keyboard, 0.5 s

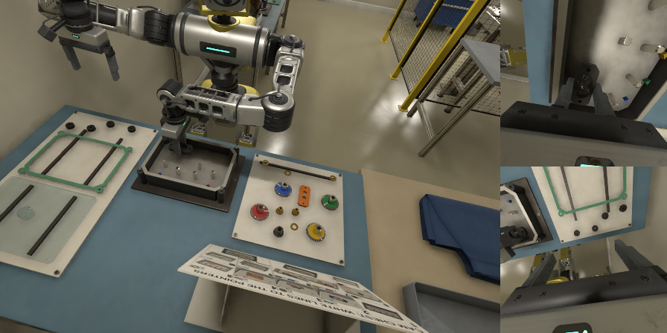R -404 434 672, -5 100 1, -97 -5 22, 110. L -169 632 579, 0 100 0, -22 0 -98, 36. Base. Camera 692, 8 77 63, 99 -11 0

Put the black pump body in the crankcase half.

L> d1 f22 x8
